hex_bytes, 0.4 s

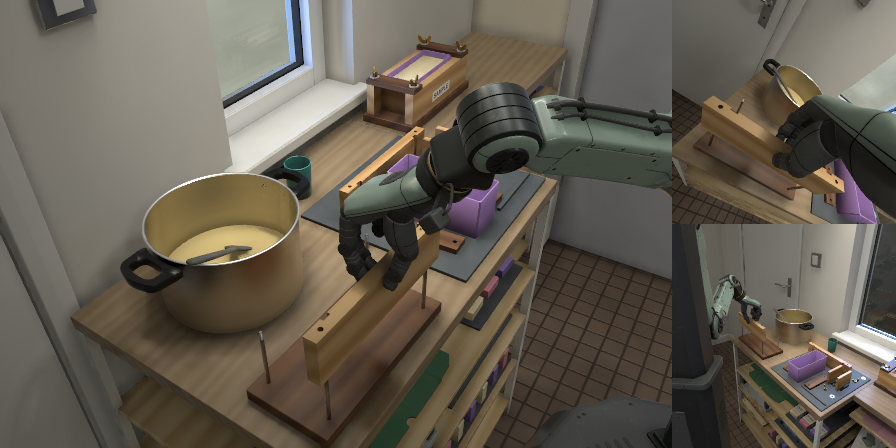R 33 518 586, -1 100 -1, -80 0 60, 14, tips 20 40 148, 31 73 150, 9 73 149, -14 52 67. Base. Camera 703, -3 60 80, 100 4 0

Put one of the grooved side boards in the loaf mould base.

7FE7FC869800800800FFF800800800800800800800800800800800800800800800
